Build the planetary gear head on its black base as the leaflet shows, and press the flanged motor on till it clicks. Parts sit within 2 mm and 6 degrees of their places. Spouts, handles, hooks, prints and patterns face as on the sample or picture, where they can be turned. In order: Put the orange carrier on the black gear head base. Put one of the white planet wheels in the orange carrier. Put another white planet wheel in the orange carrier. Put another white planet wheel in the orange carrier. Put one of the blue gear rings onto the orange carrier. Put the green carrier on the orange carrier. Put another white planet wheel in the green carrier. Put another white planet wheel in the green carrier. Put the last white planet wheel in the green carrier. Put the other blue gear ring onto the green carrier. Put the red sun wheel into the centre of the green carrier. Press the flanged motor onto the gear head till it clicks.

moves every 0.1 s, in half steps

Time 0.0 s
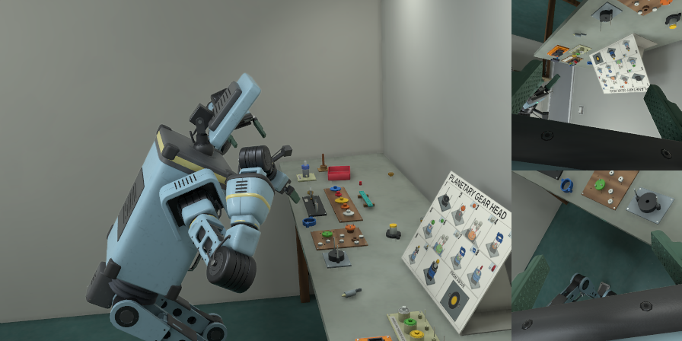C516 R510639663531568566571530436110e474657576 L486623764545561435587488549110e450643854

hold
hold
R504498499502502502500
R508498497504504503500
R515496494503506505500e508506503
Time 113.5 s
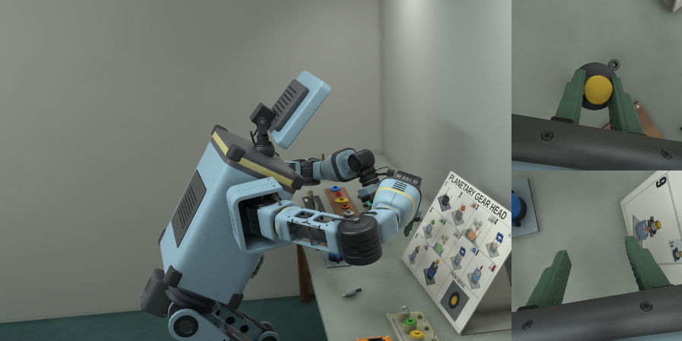C516 R592679658496588548600503503059e551641569 L596689718531589468427500431025e538668796

L418462440500510502500
L416470440500510502500
L414480437500510500500
L412486435500512500500
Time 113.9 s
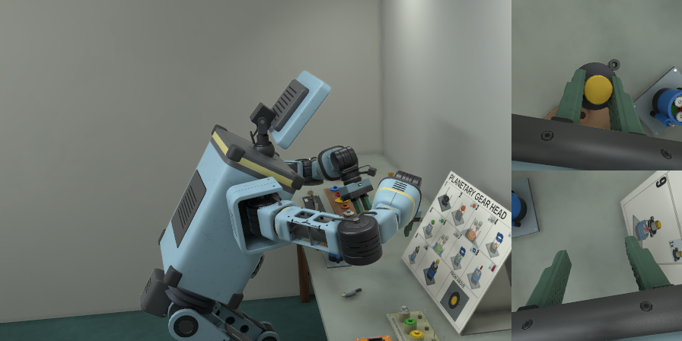C516 R592679658496588548600503503059e551641569 L578684704529589465422501437025e541667792

L412492437500512502500
L414496437500510502500
L419500442500510500500
L429504448500508500500
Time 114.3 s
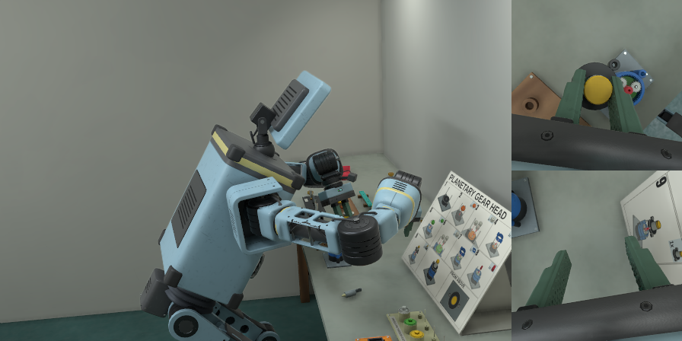C516 R592679658496588548600503503059e551641569 L560683692526589463418500443025e545667783

L443508460500506502500
L458512470500506502500
L473514480
L486512488500502500500
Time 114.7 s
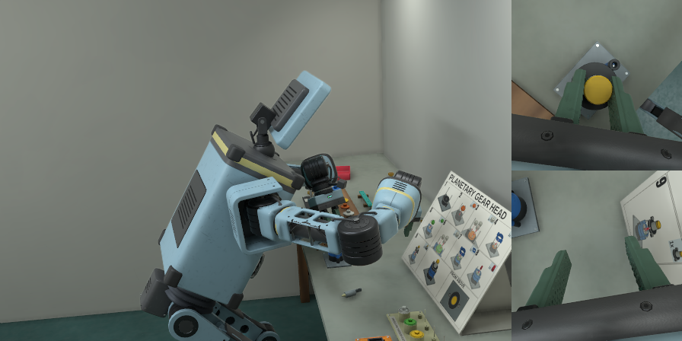C516 R592679658496588548600503503059e551641569 L552686686524590463416500446025e546668777

L495506495
hold
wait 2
L500502500
L500506500
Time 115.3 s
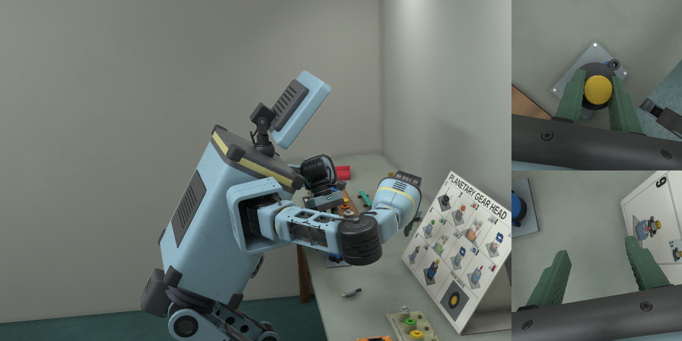C516 R592679658496588548600503503059e551641569 L551687685524590463416500446025e546669776

L500510500
L500510500
L500508500
L502508500
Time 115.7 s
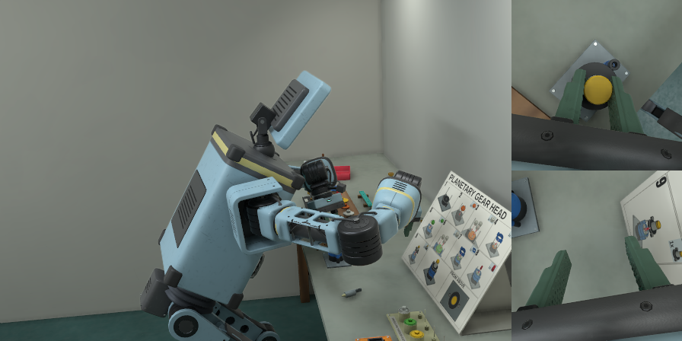C516 R592679658496588548600503503059e551641569 L551689685524590463416500446025e546670777

L502510500
L500510500
L500512500
L500510500
